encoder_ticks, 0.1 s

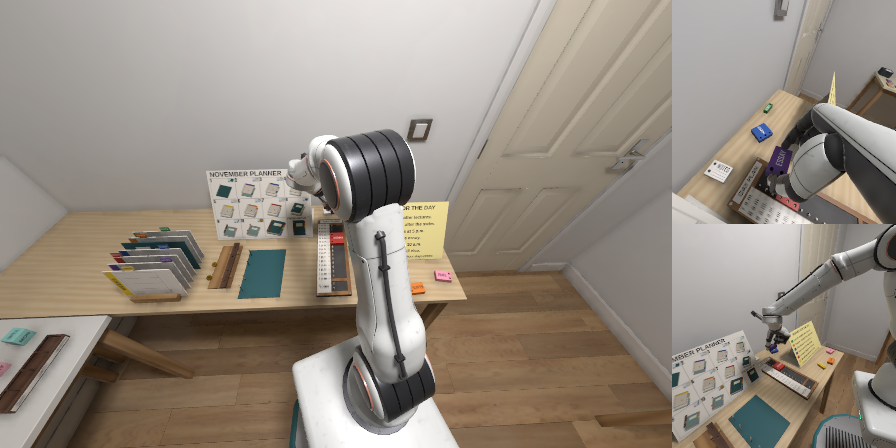R joints -2 21 106 -67 65 124, 653 -131 159, 34 -4 -94, -23 -97 -4, 33, tips 21 29 177, 21 104 178, 9 64 89, -14 61 80, -31 59 73. Torso joints 475. Base. Camera 16 127 782, 64 -25 -73, -37 -93 0
2029,2292,3253,1287,2791,3458,33,21,29,177,21,104,178,9,64,89,-14,61,80,-31,59,73,475,0,0,2048

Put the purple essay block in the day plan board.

2004,2341,3288,1218,2770,3642,19,21,35,176,22,98,177,9,64,89,-14,62,79,-31,59,74,475,0,0,2048
